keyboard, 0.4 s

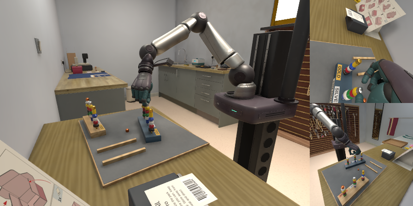R -39 212 650, 0 100 0, -19 0 -98, 12, tips 17 27 107, 17 67 108, 6 43 74, -10 40 66, -22 39 60. Base. Camera 334, -1 30 96, 100 2 0

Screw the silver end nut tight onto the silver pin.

> d1 s1 q46
